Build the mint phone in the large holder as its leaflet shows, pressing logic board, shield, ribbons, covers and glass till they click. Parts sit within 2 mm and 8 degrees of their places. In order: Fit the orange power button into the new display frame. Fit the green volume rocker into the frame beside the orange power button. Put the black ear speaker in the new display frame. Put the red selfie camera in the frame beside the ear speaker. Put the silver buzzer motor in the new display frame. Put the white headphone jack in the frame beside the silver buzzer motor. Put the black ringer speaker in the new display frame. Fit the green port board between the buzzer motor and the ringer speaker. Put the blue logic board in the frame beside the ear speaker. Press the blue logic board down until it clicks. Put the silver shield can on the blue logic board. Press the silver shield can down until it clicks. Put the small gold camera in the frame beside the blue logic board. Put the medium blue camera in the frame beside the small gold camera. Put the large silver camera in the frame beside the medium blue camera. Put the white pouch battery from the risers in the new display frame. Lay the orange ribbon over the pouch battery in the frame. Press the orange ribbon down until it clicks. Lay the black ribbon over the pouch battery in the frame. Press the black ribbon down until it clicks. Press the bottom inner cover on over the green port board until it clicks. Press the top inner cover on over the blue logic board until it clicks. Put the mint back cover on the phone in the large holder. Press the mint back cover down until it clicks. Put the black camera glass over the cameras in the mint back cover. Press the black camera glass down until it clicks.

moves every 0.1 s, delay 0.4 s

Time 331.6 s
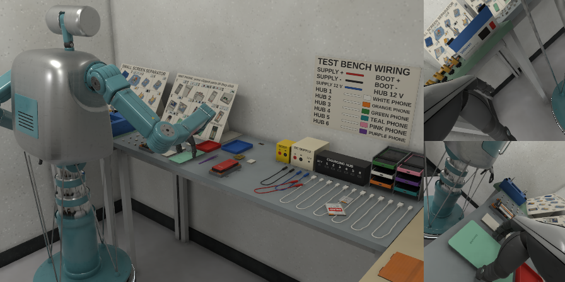C520 R468676689500600500426500567074t515502624i521591626m504591626e452631616 L300701736500600500434500425096t515512623i521394624m504394625e270610664

Rt500504500i500499500m500497500
Rt500506500i500497500m500495500
hold
Rt500501500i500496500m500501500
Rt500503501i500500499m500499500
Rt500507500i500498500m500498499
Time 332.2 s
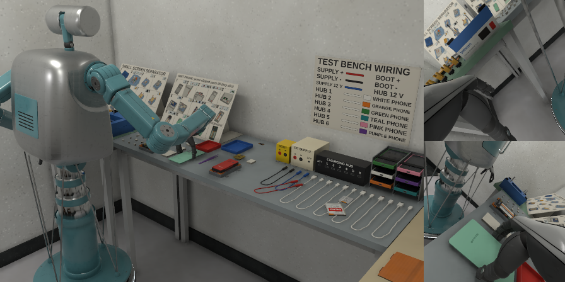C520 R468676689500600500426500567072t515504624i521591626m504590626e452631616 L300701736500600500434500425096t515512623i521394624m504394625e270610664

Rt500508500
Ri500497501
Rt500507500i500496500m500497500
Ri500496500m500497500
Rt500506500i500496500m500497500
R500501500t500506500i500496500m500496500
R500498500t500507500i500495500m500496500
R500494500t500508500i500494500m500496500
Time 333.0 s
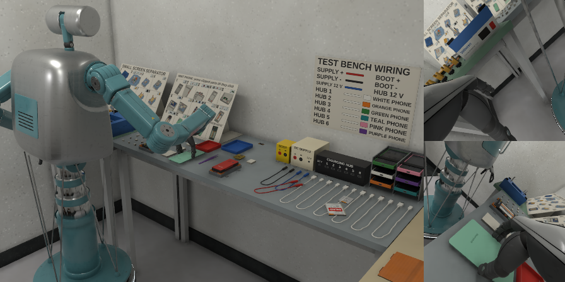C520 R468676689500600500426500567064t515509624i521588626m504588625e452631616 L300701736500600500434500425096t515512623i521394624m504394625e270610664

R500490500t500509499m500496500
R500487500i500496500
R500487500
R500490500
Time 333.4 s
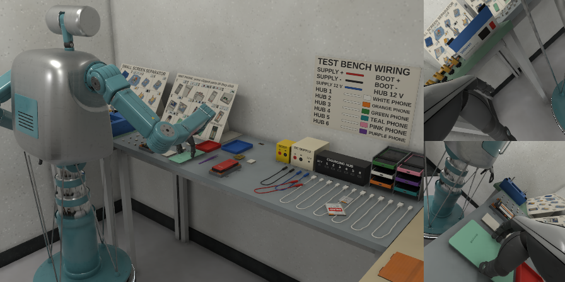C520 R468676689500600500426500567059t515512625i521585625m504586625e452631616 L300701736500600500434500425096t515512623i521394624m504394625e270610664

R500494500
hold
hold
hold
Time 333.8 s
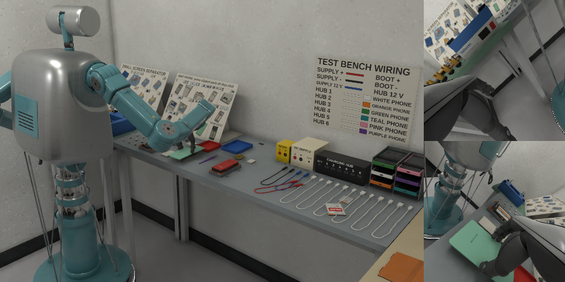C520 R468671689500600500426500567057t515513624i521584626m504587625e453629615 L300701736500600500434500425096t515512623i521394624m504394625e270610664

R495498505
R489496511
R480496521
R473497529
R464499537
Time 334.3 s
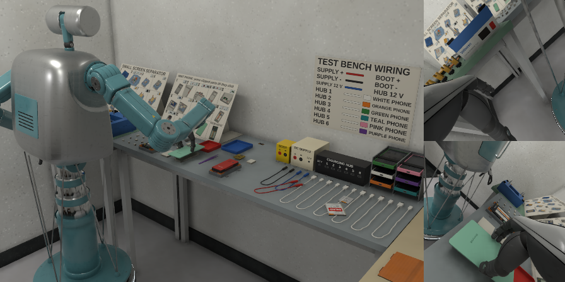C520 R468669689500600500426500567057t515512624i521583626m504586625e453629615 L300701736500600500434500425096t515512623i521394624m504394625e270610664

R460500542
R457500545
R458499544
R463499538
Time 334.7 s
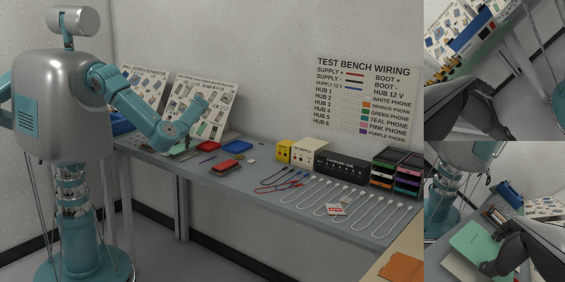C520 R460668697500600500426501567057t515512624i521583626m504586625e453631620 L300701736500600500434500425096t515512623i521394624m504394625e270610664

R471500530
R483504518e491509517
R493507507
R498506501
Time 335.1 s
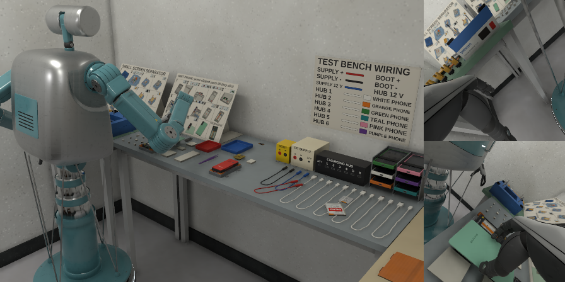C520 R443668715500600499426501567057t515512624i521583626m504586625e451638635 L300701736500600500434500425096t515512623i521394624m504394625e271610664

hold
hold
hold
hold
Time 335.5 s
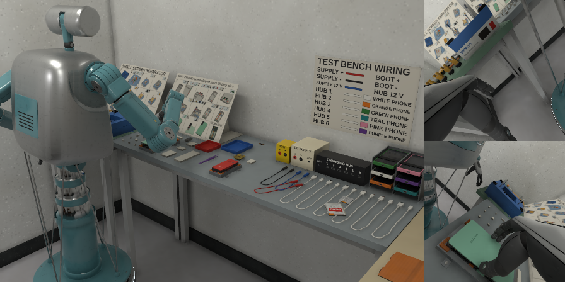C520 R435669724500600499426501567057t515512624i521583626m504586625e448642643 L300701736500600500434500425096t515512623i521394624m504394625e271610664

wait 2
R501501500498500500500
R502502500497499500500
R501502501
R500503500499500501500
R500503500
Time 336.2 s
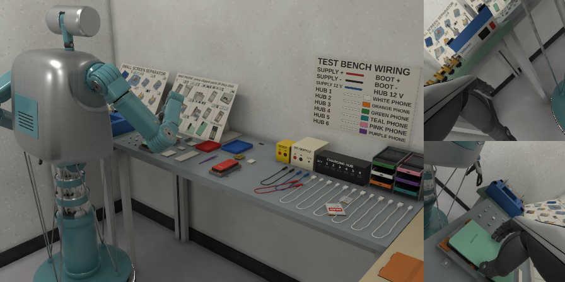C520 R434670724500600500426500567057t515512624i521583626m504586625e447642643 L300701736500600500434500425096t515512623i521394624m504394625e270610664

hold
hold
hold
Ri500496500
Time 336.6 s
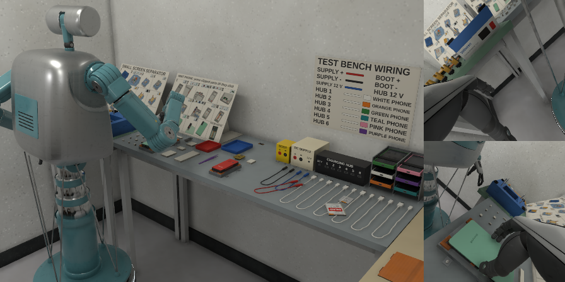C520 R435671724500600497425502567057t515512624i521583626m504586625e448642645 L300701736500600500434500425096t515512623i521394624m504394625e270610664

Rt500503500i500499500m500498500
Rt500495500i500505500m500503500
Rt500489500i500509500m500506500
Rt500488500m500507500
Rm500504500
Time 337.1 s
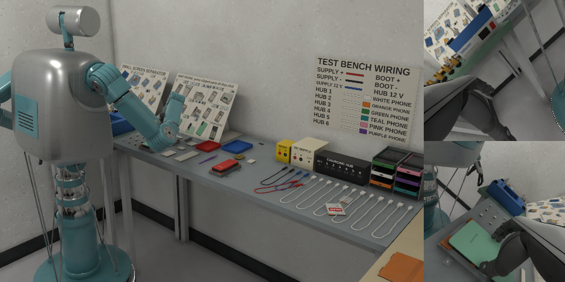C520 R435671724499600497426502567057t515513624i521584626m504586625e447642645 L300701736500600500434500425096t515512623i521394624m504394625e270610664

hold
hold
hold
hold
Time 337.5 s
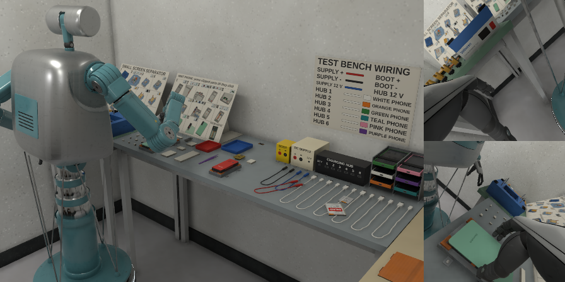C520 R435671724499600497426502567074t515503624i521592626m504592626e447642645 L300701736500600500434500425096t515512623i521394624m504394625e270610664

R499500501
R498500502
R499497502
R500494500
R500492500
R500492500
R500495500
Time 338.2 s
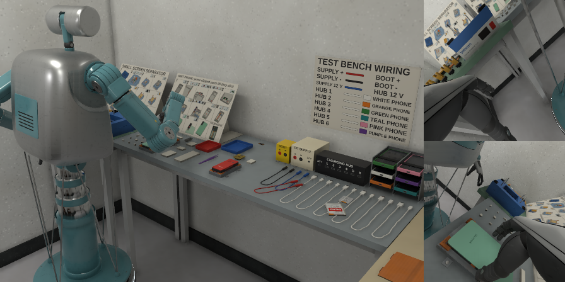C520 R434671724499600497426502567077t515500624i521593626m504593626e447642645 L300701736500600500434500425096t515512623i521394624m504394625e270610664

R500498500
hold
hold
R500504498502500499500t500503500i500498500m500497500
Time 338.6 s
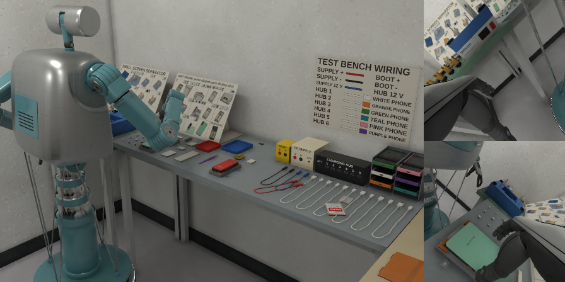C520 R434668725499600497426502567077t515500624i521593626m504593626e448641646 L300701736500600500434500425096t515512623i521394624m504394625e270610664

R499508497503500499500t500508500i500493500m500492500
R499506498503500500500t500511500i500489500m500489500
Rt500504500i500498500m500499500
R500500500500500500500i500500499m500499500
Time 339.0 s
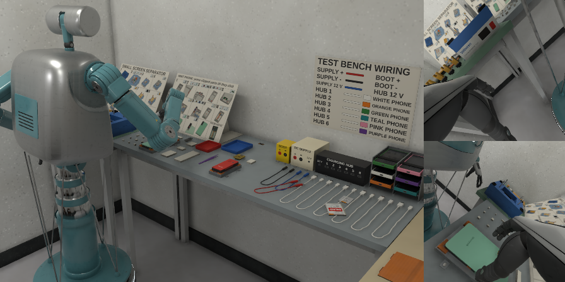C520 R434668725500600497426502567077t515501624i521592626m504593626e448641646 L300701736500600500434500425096t515512623i521394624m504394625e270610664

Rt500503500i500497500m500497500
Ri500496500m500496500
Ri500496500m500497500
Rt500503500i500498500
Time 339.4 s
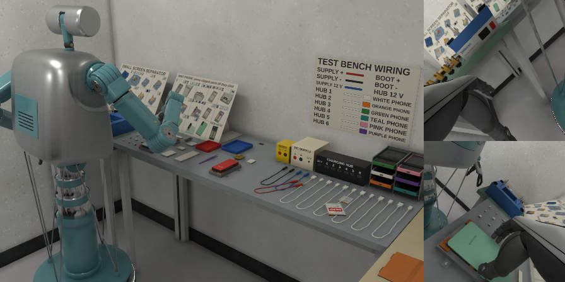C520 R434670724500600500426500567061t515509624i521585626m504585626e447642643 L300701736500600500434500425096t515512623i521394624m504394625e270610664

Rt500501500i500499500m500499500
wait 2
R500503500
R500504500
R500504500
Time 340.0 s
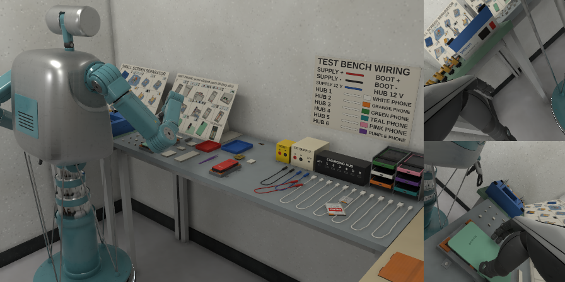C520 R434670724500600500426500567054t515513624i521581625m504582626e447642643 L300701736500600500434500425096t515512623i521394624m504394625e270610664

R500503500
R500503500
R500502500
R500502500500499500500
hold
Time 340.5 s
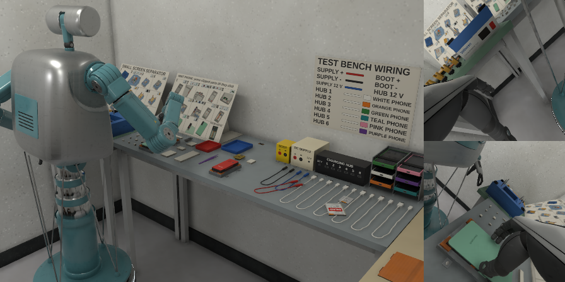C520 R434671724500600500426500567054t515512624i521581625m504582626e447642643 L300701736500600500434500425096t515512623i521394624m504394625e270610664

R500503500500500500500
R500503500500501500500
Rm500501500
hold
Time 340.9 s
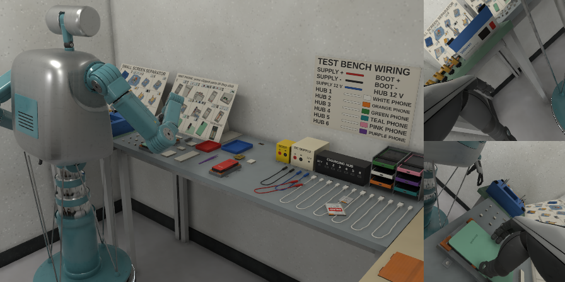C520 R434671724500600500426500567054t515512624i521581625m504581625e447642643 L300701736500600500434500425096t515512623i521394624m504394625e270610664

R500505500
R501507499
R501509499
R501511499i500501500
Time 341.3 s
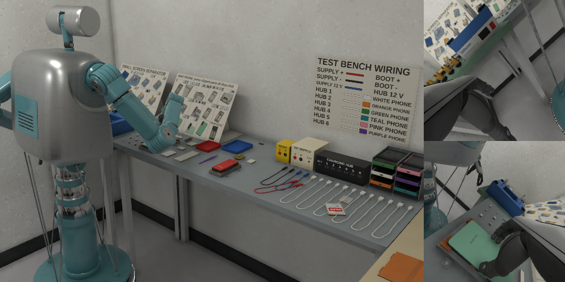C520 R434671724500600501426500567054t515512624i521581625m504581625e447642643 L300701736500600500434500425096t515512623i521394624m504394625e270610664

R501512499m499501500
R501513499
R501513499t499502500i499501500
hold
hold
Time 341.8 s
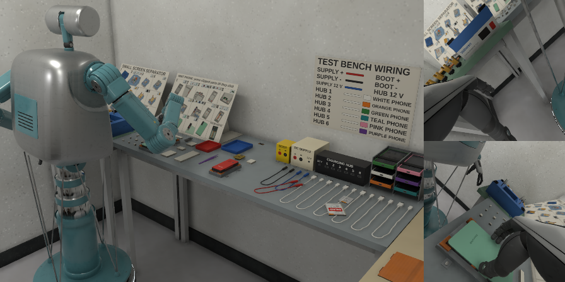C520 R434672724500600501426499567054t515512624i521581625m504581625e447642643 L300701736500600500434500425096t515512623i521394624m504394625e270610664

R501507499t499500501i499504501m500504501
R501502499
R500496500
R500490500500500500500m501503501
R500484500t500499500i501499500m501500500
R500483500t500499499
R500489500m500498499
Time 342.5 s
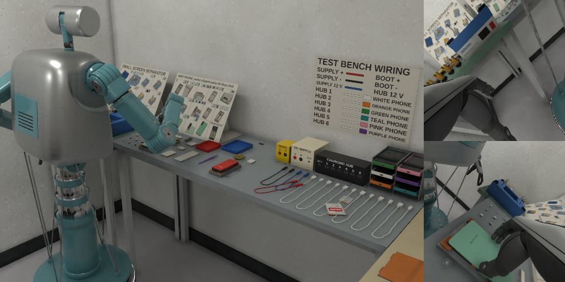C520 R434672724500600500426500567055t515512625i521583626m504583625e447642643 L300701736500600500434500425096t515512623i521394624m504394625e270610664

hold
hold
hold
Ri500501500m500499500
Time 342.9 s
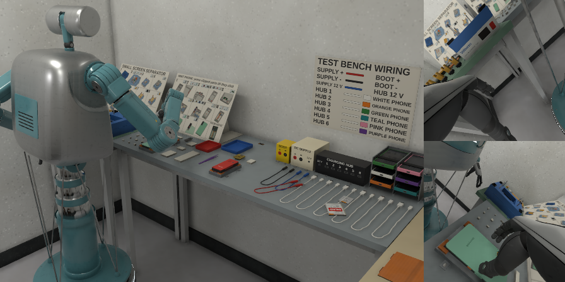C520 R434666724500600500426500567058t515511625i521584626m504585626e449641644 L300701736500600500434500425096t515512623i521394624m504394625e270610664

Rt500495501i498506500m500489497
Rt500487501i496515500m501468479
Rt501481499i495519498m501463461
Rt501483498i496515497m501474456
hold
Rm501499488
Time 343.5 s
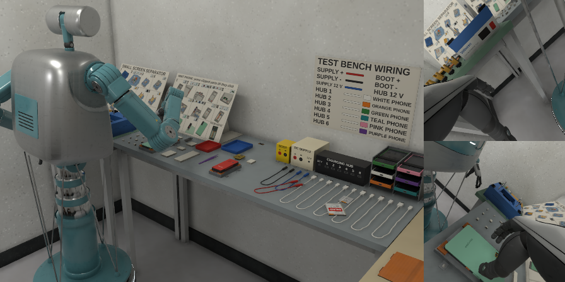C520 R434665724500600500426500567058t515510624i521584626m504583625e449641644 L300701736500600500434500425096t515512623i521394624m504394625e270610664

Rm501500495
Rt500499500m500500498
hold
R504500502t500511501i500487502
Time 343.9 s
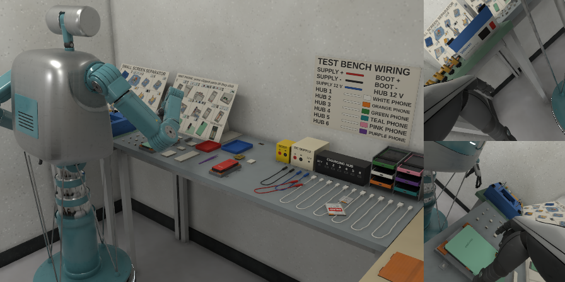C520 R434665724500600500426500567069t515490623i516604624m506544579e449641644 L300701736500600500434500425096t515512623i521394624m504394625e270610664

R510500505i499482497
R520500510t500512501i499482494
R531500516t500509499i500487486
R538500520t500510493i501489486
R539500520t500513484i501490490
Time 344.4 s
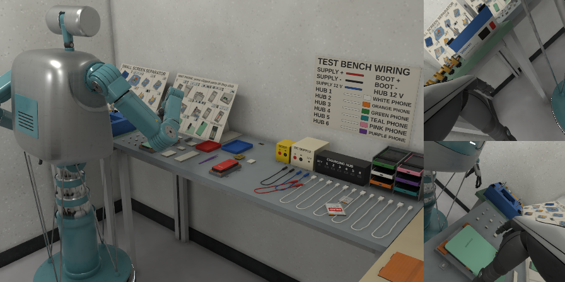C520 R435665724500600500426500567068t515490624i516603624m506544575e449641644 L300701736500600500434500425096t515512623i521394624m504394625e270610664

R539500519t500511484i501490496
R538501520t500509488
R535507519t501511495i501495500
R531516516t502510498i501495500
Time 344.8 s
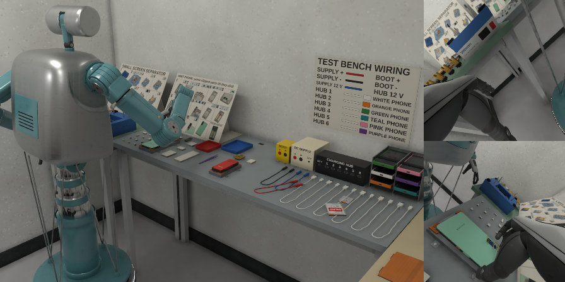C520 R446665730500600500426500567041t516505623i516579612m506544575e452637651 L300701736500600500434500425096t515512623i521394624m504394625e270610664

R522519511t500503500i500499500
R511517505t500499500i500497499m500500498
R504511501t500499500i500499500m501500500
Rt501503500
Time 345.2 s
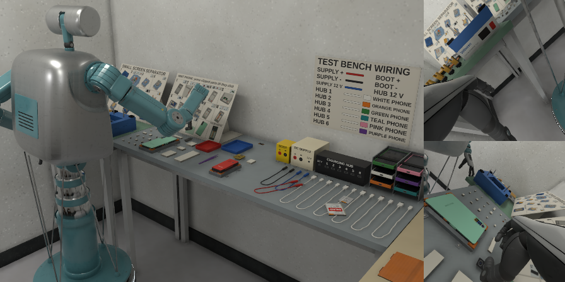C520 R462666739499600500425500567023t516519607i517570608m506544575e456631662 L300701736500600500434500425096t515512623i521394624m504394625e270610664

R500502500t501504500m500500501
Rt500502500
Rt500501499i501497499m499500499
Rt500501500i500499500m499500500
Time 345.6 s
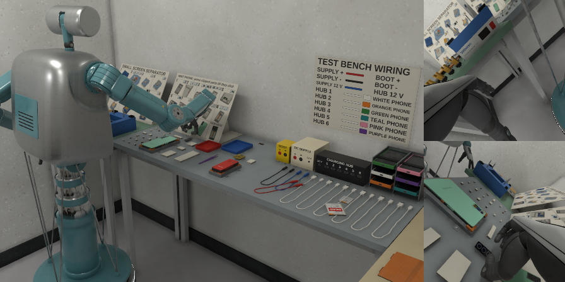C520 R469673742500600500426500567018t517523607i517567607m506544573e456629667 L300701736500600500434500425096t515512623i521394624m504394625e270610664

Rt500501500i500499500m500500499
Rt500501500i499501500m500500501
Rt500501500
hold
hold
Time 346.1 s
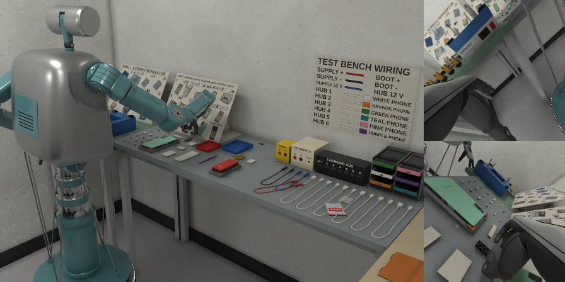C520 R469674742500600500426500567013t517526606i518565607m506544574e456629666 L300701736500600500434500425096t515512623i521394624m504394625e270610664

R497507498
R495514496
R496515497
R498512499
R499509500
R500506500
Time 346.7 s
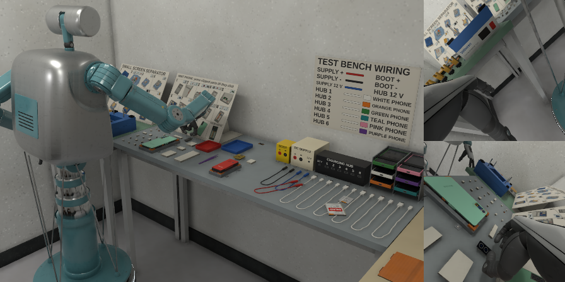C520 R468675741500600500426500567012t517528606i517566607m506544575e455629666 L300701736500600500434500425096t515512623i521394624m504394625e270610664

hold
hold
hold
Rt500505500i500495500
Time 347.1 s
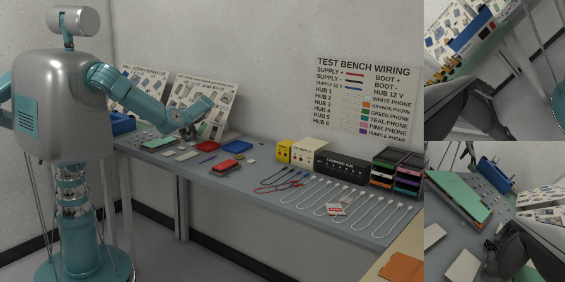C520 R467680741500600500426500567012t517528606i517566607m506544575e454631665 L300701736500600500434500425096t515512623i521394624m504394625e270610664

hold
hold
Ri501495500
Rt500501500i500495500
Rt500497500i500499500
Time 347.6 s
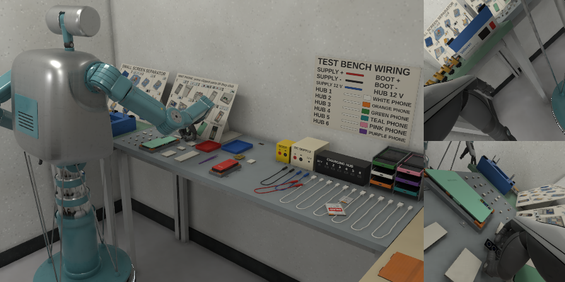C520 R467681741500600500426500567009t517530606i518564608m506544575e454632665 L300701736500600500434500425096t515512623i521394624m504394625e270610664

Rt500500499i500499499m500500498
Rt501502498i501498498m500500497
Rt501504498i501496498m500500497
Rm500500497
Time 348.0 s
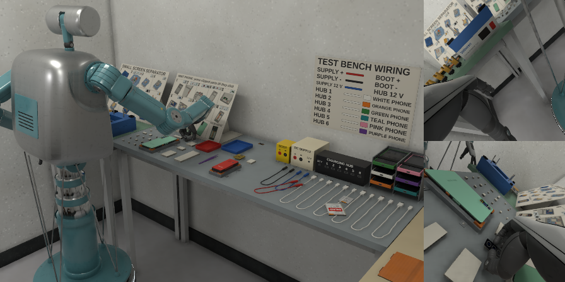C520 R467680741500600500426500567005t517532607i518560608m506543575e454631665 L300701736500600500434500425096t515512623i521394624m504394625e270610664

Rt500502499m500500497
Rm500500497
Rm500500497
R500498500
R500495500m500500497
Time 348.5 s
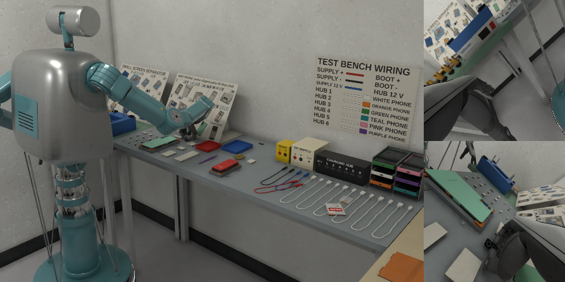C520 R467681740500600500426500567004t518532606i519560608m506544571e454631665 L300701736500600500434500425096t515512623i521394624m504394625e270610664

R500491500
R500488500
R500487500m500501498
R500488500
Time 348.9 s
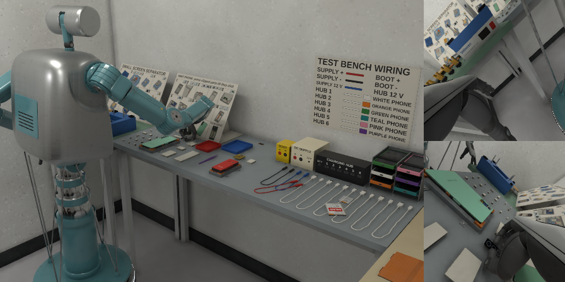C520 R467680740500600500426500567004t518532606i518560608m506544568e454631665 L300701736500600500434500425096t515512623i521394624m504394625e270610664

R500492500
hold
hold
hold
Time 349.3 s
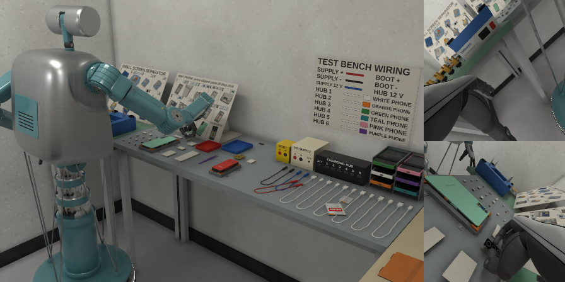C520 R467676740500600500426500567004t518532606i518560608m506544565e455631665 L300701736500600500434500425096t515512623i521394624m504394625e270610664

R494495500
R486492499
R474492498499499500500
R463495498
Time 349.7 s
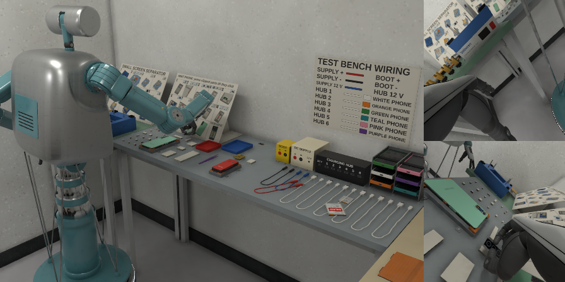C520 R467674740500600500426500567005t518532606i518560608m506545564e455630665 L300701736500600500434500425096t515512623i521394624m504394625e270610664

R460498499499499501500
R463500499499499501500
R463502498500498500500
R464505498500498500500
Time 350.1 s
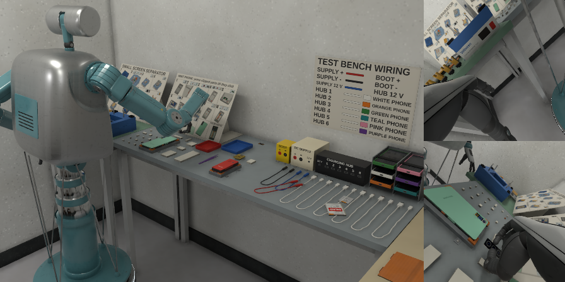C520 R459671740500600499425501566005t518532606i518560608m506545564e454632663 L300701736500600500434500425096t515512623i521394624m504394625e270610664

R476508498
R490510500
R498507500
R500503500
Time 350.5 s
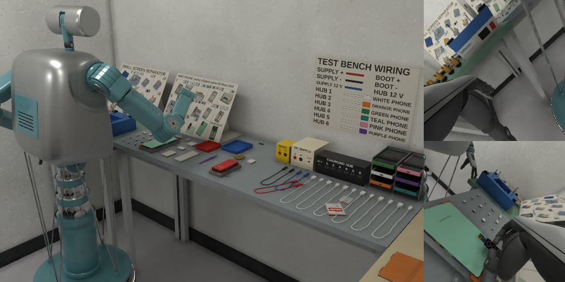C520 R443671739501600499424501565005t518532606i518560608m506545564e450637660 L300701736500600500434500425096t515512623i521394624m504394625e270610664

hold
hold
hold
hold
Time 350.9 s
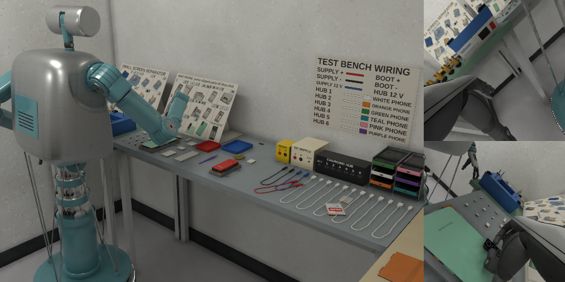C520 R438674739500600499424501564005t518532606i518560608m506545564e448640659 L300701736500600500434500425096t515512623i521394624m504394625e270610664

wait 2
R500502500499500500500
R501504500
R501505500
R500504500
hold
R500502500
hold
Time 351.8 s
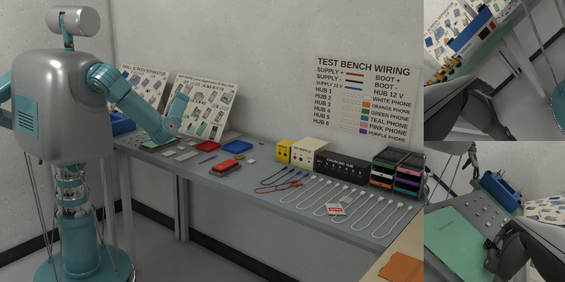C520 R439675739500600498423502564005t518532606i518560608m506545564e448640659 L300701736500600500434500425096t515512623i521394624m504394625e270610664

hold
hold
Rt499501499i500498499
Rt500501500i500499500
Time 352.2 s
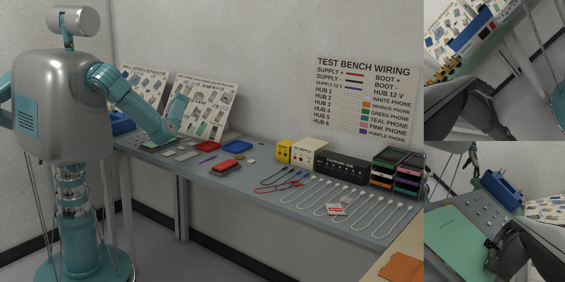C520 R439676739500600498423502564005t518533606i518560608m506545564e447640659 L300701736500600500434500425096t515512623i521394624m504394625e270610664

Rt500499500i500501500
Rt500498500i500502500
hold
hold
hold
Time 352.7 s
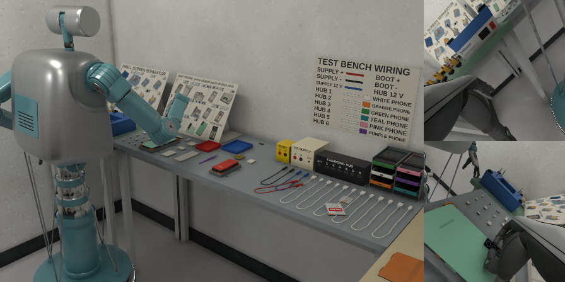C520 R439676739500600498423502564005t518532606i518560607m506545564e447640659 L300701736500600500434500425096t515512623i521394624m504394625e270610664

R500500500
Ri500501501
hold
hold
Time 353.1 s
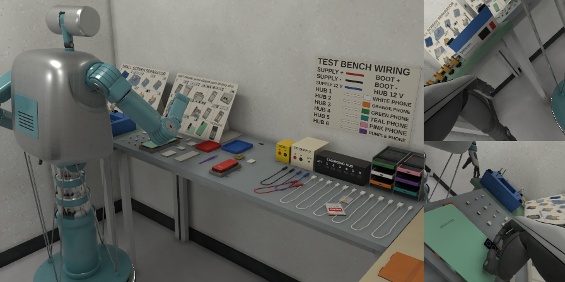C520 R439676739500600498423502564007t518531606i519561607m506545564e447640659 L300701736500600500434500425096t515512623i521394624m504394625e270610664

R500497500i500501500
R500494500
R500492500i500501500m500499503
R500492500m500499506
R500494500m500500506
Ri499501500m500500506
Rm500500505
hold
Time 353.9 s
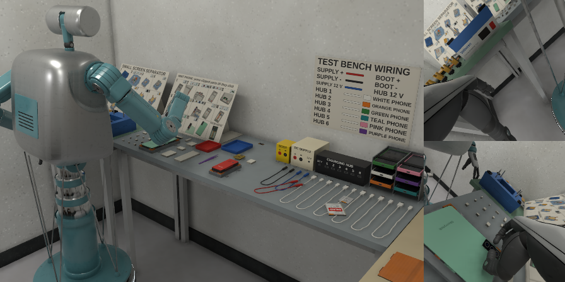C520 R439674739500600498424502564008t518531606i518562607m506544564e448640659 L300701736500600500434500425096t515512623i521394624m504394625e270610664

R500500500500503500500t500498500i500502500
R500501500500515500500
R500501500500528500500e488513482
R500501499501535500500t499499500
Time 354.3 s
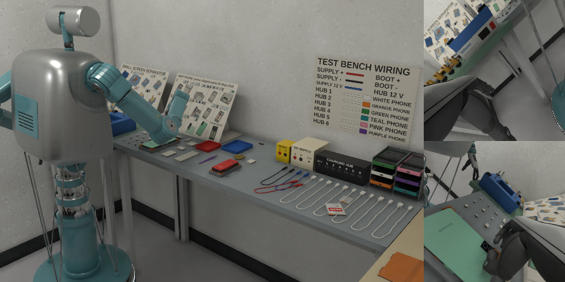C520 R439673739500600498423502564008t518531606i518563608m506544572e448639659 L300701736500600500434500425096t515512623i521394624m504394625e270610664

R500501500501537499500
R501501500501537499500
R501501500501536499500
R500501499501536500500e472516495
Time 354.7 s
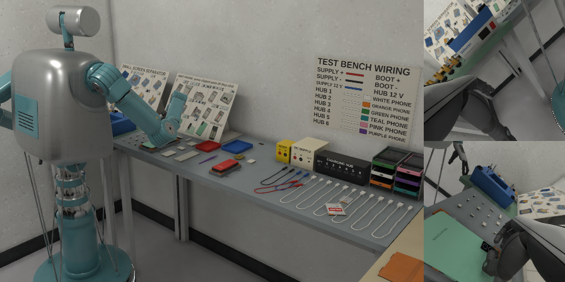C520 R439673739500600497439502579011t518529606i518565608m506544574e446642655 L300701736500600500434500425096t515512623i521394624m504394625e270610664

R500501499501537500500
R500501499501537499500
R500501499500536499500
R500501499500536499500e481506510
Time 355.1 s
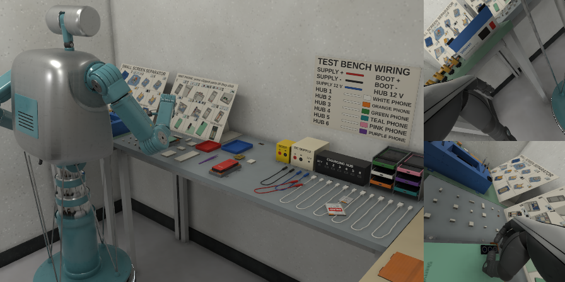C520 R439674739500600499488501599011t517528606i518565608m506544574e438648648 L300701736500600500434500425096t515512623i521394624m504394625e270610664

R500502500500534499500e496500510
R500503501500522499500
R500504501
R499504500
